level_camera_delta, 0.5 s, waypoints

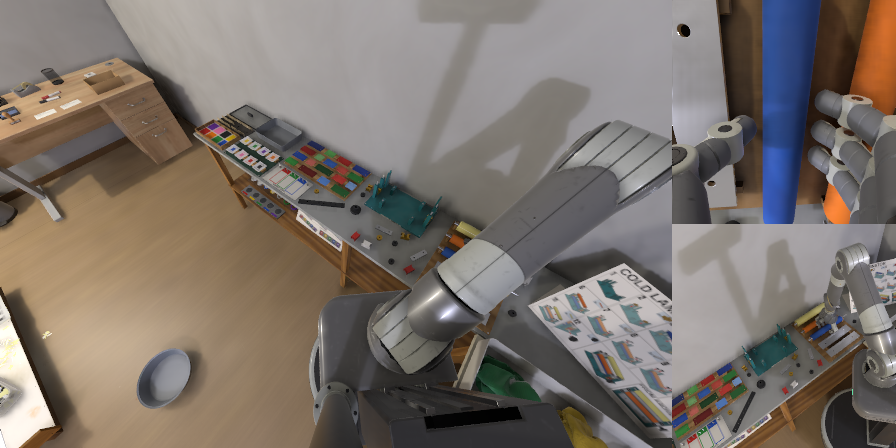R 560 859 343, 6 99 8, 62 -10 77, 52, tips 0 -38 176, 30 36 178, 0 36 178, -30 37 178. Base. Camera 897, 0 84 54, 100 0 0

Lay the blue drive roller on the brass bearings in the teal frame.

R500500500500500500476t500516497i500488498m500488498r500488498 B500500500
